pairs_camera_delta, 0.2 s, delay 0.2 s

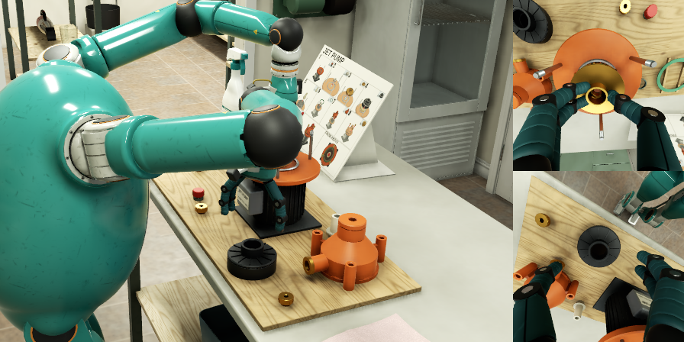R -6 89 1429, -4 91 41, -83 -26 49, 109, tips 0 -63 146, 12 63 147, -12 63 147. L 55 -78 1598, -4 91 42, -28 -42 87, 22, tips 0 19 144, 12 -20 146, -12 -20 146. Base. Camera 813, 4 -91 -42

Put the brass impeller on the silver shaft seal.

R: position x=+0 y=+0 z=+0 grip=-25 thumb thumb_x=+0 thumb_y=+9 thumb_z=+0 index index_x=+0 index_y=-18 index_z=-1 middle middle_x=+0 middle_y=-18 middle_z=-1 | L: position x=-1 y=+15 z=+6 rotation rx=+0.0 ry=+0.0 rz=+0.0 grip=-15 thumb thumb_x=+0 thumb_y=-22 thumb_z=-10 index index_x=+0 index_y=+18 index_z=-7 middle middle_x=+0 middle_y=+19 middle_z=-7
